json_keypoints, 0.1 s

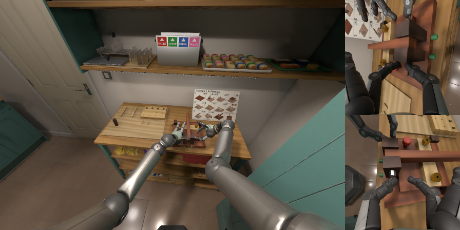R 699 -200 120, 27 64 -72, 96 -13 25, 21, tips 0 -20 144, 23 102 129, 0 19 147, -23 102 129. L 684 -72 121, 64 -42 -65, -70 5 -72, 8, tips 0 14 145, 23 -103 129, 0 -12 146, -23 -101 131. Base. Head 0 41. Camera 140 -2 811, 75 0 -66, 0 -100 0
{"right": {"points": [666.7, -276.5, 206.2, 679.7, -197.2, 114.7, 719.2, -202.7, 124.8], "thumb": [0.0, -19.9, 144.5], "index": [23.0, 102.4, 128.9], "middle": [0.0, 19.0, 146.9], "ring": [-23.0, 102.2, 129.4]}, "left": {"points": [607.3, -21.8, 198.8, 674.0, -71.4, 111.1, 693.5, -72.9, 131.2], "thumb": [0.0, 13.5, 144.8], "index": [23.0, -102.6, 129.1], "middle": [0.0, -12.2, 146.4], "ring": [-23.0, -100.5, 131.1]}, "base": [0.0, 0.0, 0.000], "head": [-0.001, 0.717]}

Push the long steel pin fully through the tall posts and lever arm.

{"right": {"points": [668.1, -267.9, 205.3, 680.0, -187.8, 114.2, 721.4, -193.6, 124.7], "thumb": [0.0, -22.0, 145.6], "index": [23.0, 101.9, 129.6], "middle": [0.0, 18.9, 147.0], "ring": [-23.0, 102.0, 129.6]}, "left": {"points": [607.1, -23.7, 198.7, 673.5, -73.8, 111.0, 693.3, -75.3, 131.6], "thumb": [0.0, 13.7, 145.2], "index": [23.0, -103.1, 129.4], "middle": [0.0, -12.5, 146.5], "ring": [-23.0, -103.5, 128.1]}, "base": [0.0, 0.1, 0.000]}
